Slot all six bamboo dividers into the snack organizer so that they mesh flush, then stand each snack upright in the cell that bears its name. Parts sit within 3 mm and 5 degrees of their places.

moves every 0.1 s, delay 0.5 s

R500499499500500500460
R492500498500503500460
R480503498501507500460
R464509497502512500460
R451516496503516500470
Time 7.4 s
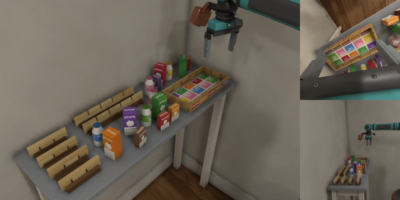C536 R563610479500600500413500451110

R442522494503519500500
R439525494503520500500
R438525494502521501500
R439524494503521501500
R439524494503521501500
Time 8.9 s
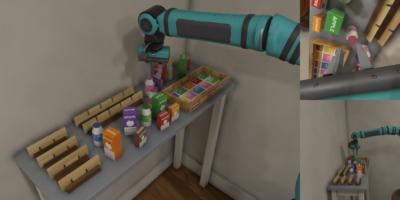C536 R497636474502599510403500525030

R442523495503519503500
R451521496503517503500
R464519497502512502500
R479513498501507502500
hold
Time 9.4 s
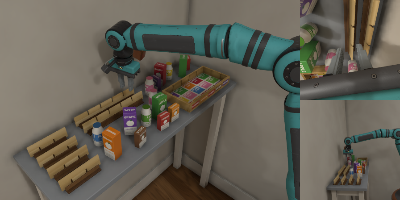C536 R469648471503599514416495554030

hold
R501498500500500500500
hold
R501499500
R502505500
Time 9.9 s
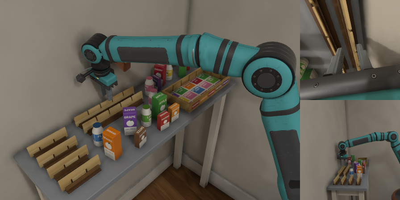C536 R453656470503599516427491567030

R502514500
R501520501
R500520501
R500515501
R500508500
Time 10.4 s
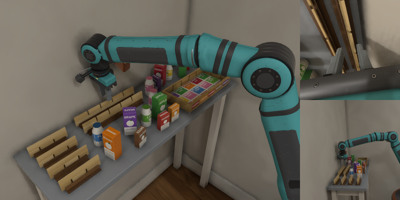C536 R453656470503599516427491567030

R500503500
hold
R502499500500500500470
hold
hold
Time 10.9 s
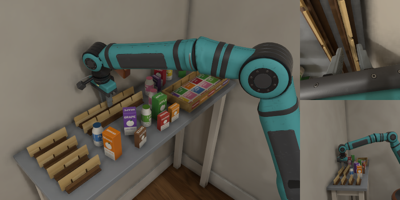C536 R453664471503599516427491567030

hold
hold
hold
R502492499
R502484499
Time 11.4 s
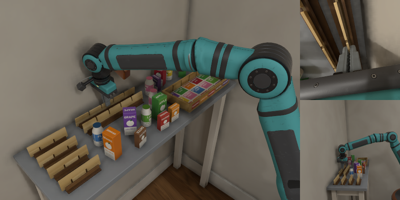C536 R453665471503599516427491567003

R503472498
R503467497
R503466497
R503470498
R502480499
R502490499
hold
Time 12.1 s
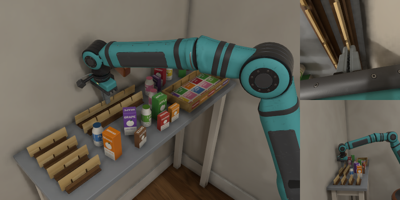C536 R453659470503599516427491567003

hold
hold
R501498500
hold
R502497500
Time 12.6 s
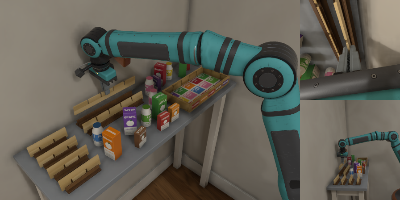C536 R454650470503599516427491567003

hold
hold
R502497500
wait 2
R504483499
R509467500
R523455505
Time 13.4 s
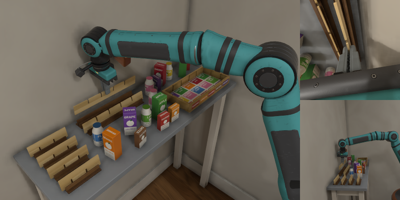C536 R454649470503599516427491567003

R537456512499500500500
R550470520499500499500
R558484526
R562497528499500498500
R564501529499500498500
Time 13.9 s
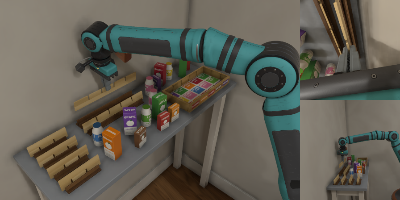C536 R457640470503599516427491567003

R564504529
R563505530500500498500
R563504529500500498500
R563504530
R564504529499500498500
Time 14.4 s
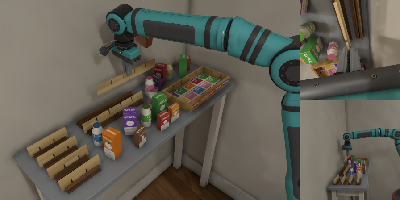C536 R482634481504599514426494567003

R564504529
R563504529499500498500
R563505530500500498500
R563505530500501497500
R562508529
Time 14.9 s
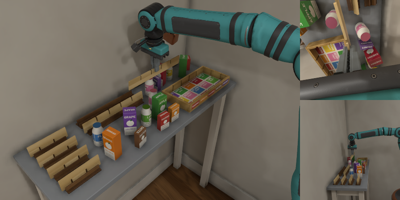C536 R509636495506599513426496567003

R555517525500500498500
R546527521
R529531513500500499500
R514528506
R504517501
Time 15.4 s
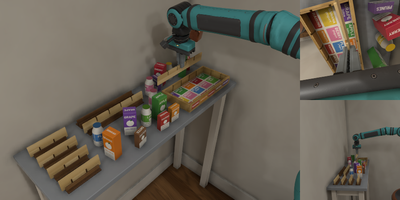C536 R537639509509599512426499568003

hold
R500500499500500500500
R500499499
hold
hold
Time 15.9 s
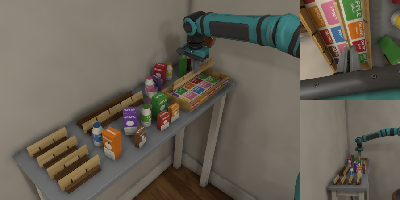C536 R549651515511599512426500568003

hold
R500499499
R500499498
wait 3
R500503499
R500508499
R500510499
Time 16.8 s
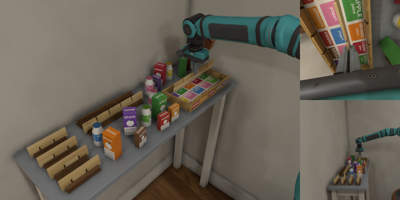C536 R549652514511599511426500568003

R501509499
R500507498
R500506498
R499504498
R500504499499500501500
R501505500
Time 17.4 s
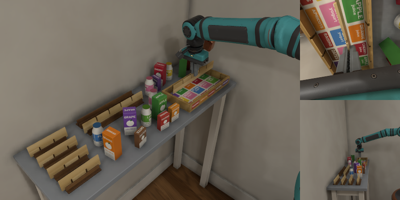C536 R549655514511599511426500568003

R502508500
R501511500
R501515499
R500516499
R501514499
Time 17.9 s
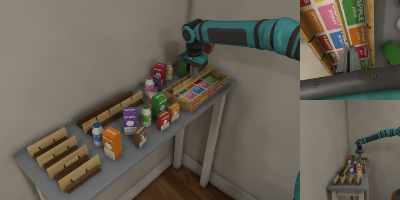C536 R549658514510599511426500568003

R500508499
hold
hold
R500503500
R500505500
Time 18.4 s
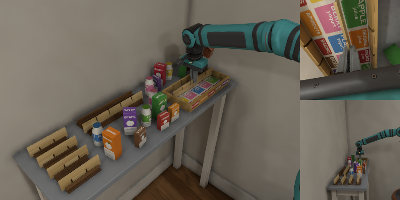C536 R549664514510599510426500568003

hold
hold
R501506500
R501508499
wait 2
R500504500
R500501499
R500500499
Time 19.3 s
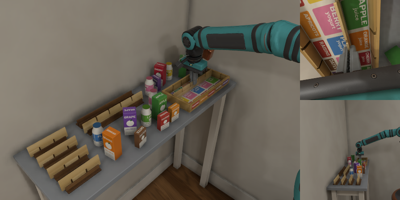C536 R549665514510599511426500568003

R501500499500500501515
hold
hold
R500498499500500500500
hold
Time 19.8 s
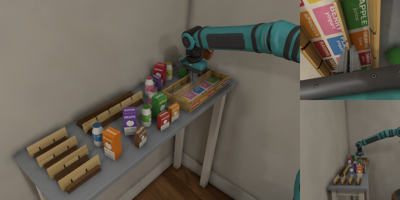C536 R549665514510599510426500568003

hold
hold
hold
R499483498
R495467496
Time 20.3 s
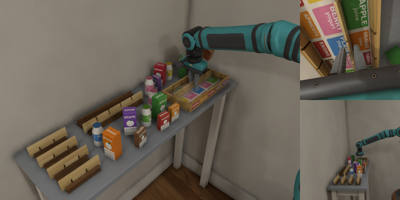C536 R549665514510599510426500568018

R483454489499500501500
R470455481499500501512
R456467473498500502500
R447480468498500502500
R442492465498500502500
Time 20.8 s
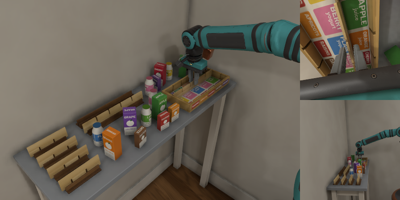C536 R548660513510599510426500568018

R440497465498500502500
R440500464497500502500
R440500464497500503500
R440500464497500503500
R440499464498500503500
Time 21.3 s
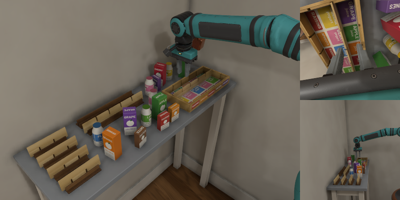C536 R529647502508599508427500568030

R440500464498500503500
R440500464497500503500
R440500464497500503500
R440501465497500503500
R443506466
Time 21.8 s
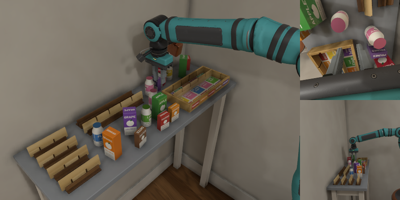C536 R502648486505600505427500568030

R449512470498500502500
R464519479498500502500
R481521488
R494515495
hold
